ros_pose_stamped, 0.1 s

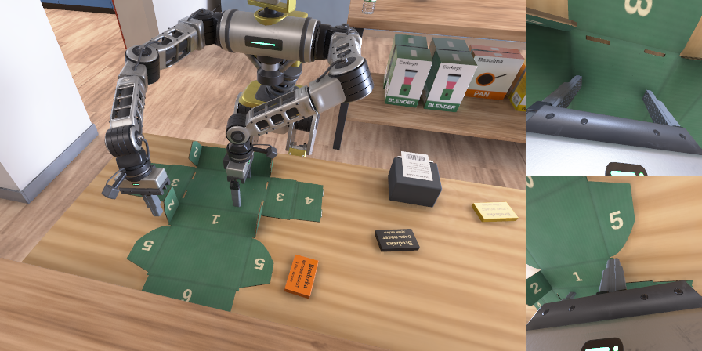R 618 -120 64, 5 18 -98, 10 -98 -17, 0. L 431 38 15, 0 0 -100, 99 10 0, 109. Base. Camera 1070 308 711, -69 -22 -68, -31 95 0
right_pose: {position: {x: 0.6176, y: -0.1203, z: 0.0635}, orientation: {x: -0.995, y: -0.050, z: -0.027, w: 0.088}}
right_gripper: {position: 0.0000}
left_pose: {position: {x: 0.4306, y: 0.0383, z: 0.0148}, orientation: {x: 0.671, y: 0.742, z: -0.001, w: 0.001}}
left_gripper: {position: 0.1092}
base: {forward: 0.0000, left: 0.0000, turn_left: 0.000}

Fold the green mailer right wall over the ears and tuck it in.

right_pose: {position: {x: 0.6034, y: -0.1154, z: 0.0587}, orientation: {x: -0.994, y: -0.050, z: -0.030, w: 0.088}}
left_pose: {position: {x: 0.4284, y: 0.0387, z: 0.0028}, orientation: {x: 0.674, y: 0.739, z: 0.000, w: 0.000}}
left_gripper: {position: 0.1100}
base: {forward: -0.0001, left: 0.0000, turn_left: 0.000}
